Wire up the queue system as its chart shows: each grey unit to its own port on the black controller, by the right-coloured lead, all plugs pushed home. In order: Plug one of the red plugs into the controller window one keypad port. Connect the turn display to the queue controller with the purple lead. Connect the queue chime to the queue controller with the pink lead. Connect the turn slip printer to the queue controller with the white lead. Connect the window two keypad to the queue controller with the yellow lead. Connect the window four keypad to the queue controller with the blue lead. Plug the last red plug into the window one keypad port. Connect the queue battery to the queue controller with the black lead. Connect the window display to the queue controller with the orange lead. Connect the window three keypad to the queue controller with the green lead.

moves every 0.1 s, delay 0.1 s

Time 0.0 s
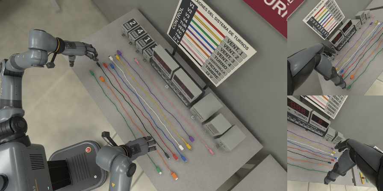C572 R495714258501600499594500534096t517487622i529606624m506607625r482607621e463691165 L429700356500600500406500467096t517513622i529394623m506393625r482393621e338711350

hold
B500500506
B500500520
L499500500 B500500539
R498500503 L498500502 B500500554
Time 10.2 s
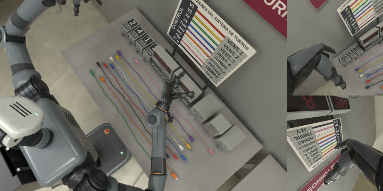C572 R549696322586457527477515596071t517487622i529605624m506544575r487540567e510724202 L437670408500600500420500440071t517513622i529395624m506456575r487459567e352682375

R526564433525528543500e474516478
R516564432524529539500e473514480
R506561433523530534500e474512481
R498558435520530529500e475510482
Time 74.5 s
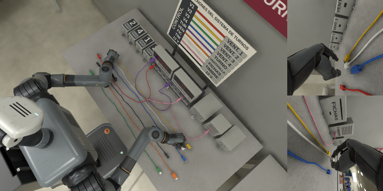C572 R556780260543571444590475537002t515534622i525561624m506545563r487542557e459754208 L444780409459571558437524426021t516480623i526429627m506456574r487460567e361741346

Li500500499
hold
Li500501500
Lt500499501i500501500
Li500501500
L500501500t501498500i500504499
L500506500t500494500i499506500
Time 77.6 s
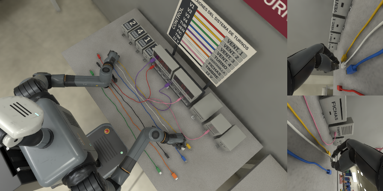C572 R556779260543571444590475537002t515535622i525561624m506545563r486543557e459755208 L444782409460571558437524427000t516459624i524447626m506456575r487460567e361741347

L500498500t501496499i500504499r500500497
R500500500 Lt501496499i500504499m500500497r500500497
Lm500500497r500499498
Lt501497499i500503498m500500498
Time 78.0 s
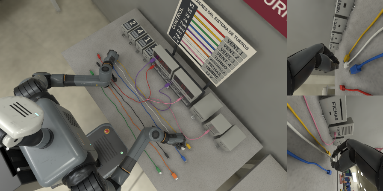C572 R556780260543571444590475537002t515535622i525561624m506545563r486543557e459755208 L444780409460571558437524426000t516458624i524447626m506456572r487460563e360741347

Lt501498499i500503499m500501500r500499501
Lt501497499m500500502
Lt501496499i500505499m500500501r500500501
Lm500500499r500500499
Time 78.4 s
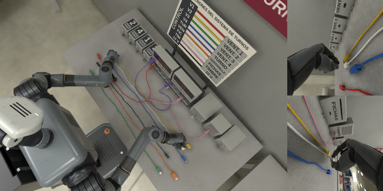C572 R556779260543571444590475537002t515535622i525561624m506545563r486543557e459755208 L444780409460571558437524426000t516458623i524447625m506457571r487459563e360741347

Lt501497499i500503499m500500499
Lt501499499i500502499m500500501r500501500
Lt501500500i500501500m500500502r500501502
Lt501499499m500500503r500501503
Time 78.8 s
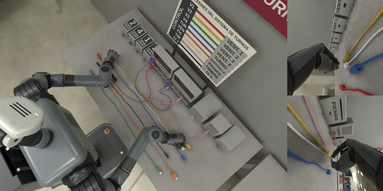C572 R556780260543571444590475537002t515535622i525561624m506545563r486543557e459755208 L444780409460571558437524426000t516459624i524449625m506456571r487459563e360741347

Lt501497499i500501500
Li500501500
Lt501496499i500502499
Lt501496499m500500499r500499499
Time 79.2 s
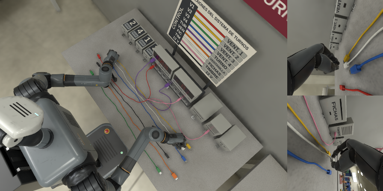C572 R556780260543571444590475537002t515535622i525561624m506545563r486543557e459755208 L444780409460571558437524426000t516460624i524449625m506456573r487460565e360741347

hold
Lt501496499
Lt501497499i500499500
Lm500500501r500500501
Lt501497499
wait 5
Rt505513496i499487496
hold
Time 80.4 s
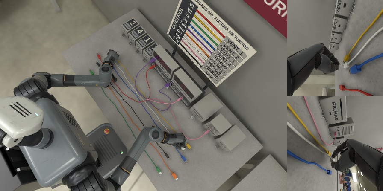C572 R556780260543571444590475537002t515535622i525561624m506545563r486543557e459755208 L444780409460571558437524426000t515461624i524451624m506456573r487459565e360741347

hold
hold
Li500498500
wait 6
Rt503512496
Lt500497499
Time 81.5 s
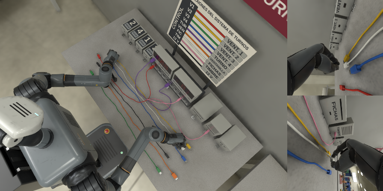C572 R556780260543571444590475537002t516535622i525561625m506545563r486543557e459755208 L444780409460571558437524426000t515461624i524451624m506456573r487459565e360741347

hold
hold
Lm500500499r500500499
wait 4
L501499500t501501499i500495501
Lt501510500i502485502m500500501r500500501
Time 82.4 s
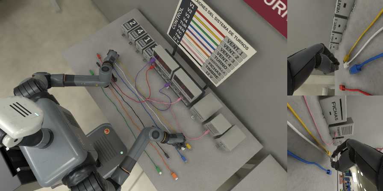C572 R556780260543571444590475537002t515535622i525561625m506545563r486543557e459755208 L444780409460571558437524426000t514461623i524451624m506456573r487459564e360741347

Lt501519500i502477501m500500502r500501502
Lt501519500i502479501
Lt500512500i501487499
L500499500t500505500m500500501
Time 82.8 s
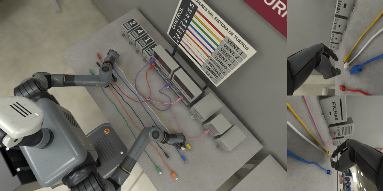C572 R556780260543571444590475537002t515535622i525561625m506545563r486543557e459755208 L444780409460571558437524426019t516478623i526429626m506456574r487460566e361741347

Li500499499
Lt501500500
Lt501499500i500501500
hold
Lt501499500i500501500
L500501500t501498500i500504499
L500506500500501500500t500495500i499506499
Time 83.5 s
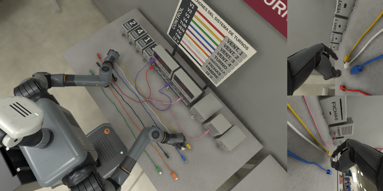C572 R556780260543571444590475537002t515535622i525561625m506545563r486543557e459755208 L444780409460571558437524426021t517480623i526428625m506456575r487460566e361741347

L500512499
L500516499t500496500i500503500
L500516500t500499500
L500514500t501494499i500505499m500500498r500499499
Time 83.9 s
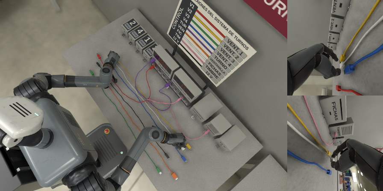C572 R556780260543571444590475537002t515535622i525561625m506545563r486543557e459755208 L444785408460571558436524427013t517475623i525434624m506456575r487460566e361742346

L500511500t501500500i500499500m500499500r500499500
L500511499t501495499i500505499m500500499r500500499
Lt500491498i499510498m500500497r500500497
Lt501487497i499514496
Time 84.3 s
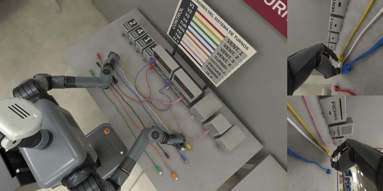C572 R555779260543571444590475537002t515535622i525561625m506545563r486543557e459754208 L444786409460570560437526427010t518472623i525434624m506456574r487460566e362742345

Li499514496m500500497r500500497
Rt502512497i499487495 Lt499508502i500498501m500500503r500500503
Lt499509503i500500501
L498509498i500501501
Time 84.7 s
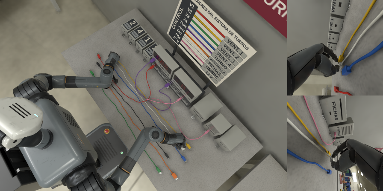C572 R556780260543571444590475537002t515534622i525561624m506545563r486543557e459755208 L445786409461570560437527427003t517466622i525436624m506456573r487460564e362742346

L499508499i500503501
Li500505500
Li499506500
Li499507500
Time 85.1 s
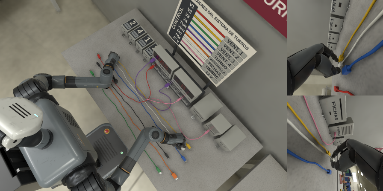C572 R556779260543571444590475537002t514534623i525561624m506545563r486543557e459755208 L445786409461570560437526427009t517472624i525436626m506456575r487460566e362742345

L499508500i499508499
L499505500i499510499
L499501500i499511499
L498495499i499511499e497496504
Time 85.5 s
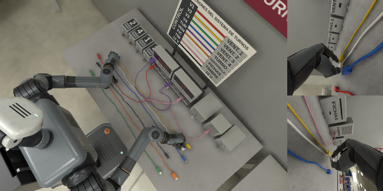C572 R556780260543571444590475537002t514534623i525561624m506545563r486543557e459755208 L445786409461570559436526427008t517472624i525438627m506456575r487460566e362742346

L498490499t500495499i499510497
L499486500t501489498i499511496m500500498r500500498
L499487500t501484496i499513494m500500497r500500497
Rt504513496 Lt500499501i500499501m500500501r500500501
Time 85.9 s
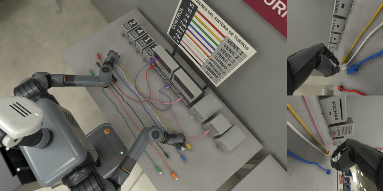C572 R556779260543571444590475537002t514534623i525561624m506545563r486543557e459755208 L444782409460571558436524427000t517465623i524452624m506456574r487459565e361741347

L500498500t499499501m500500502
Lt500498501
Lt500495500
L502500499t500501500i500493500
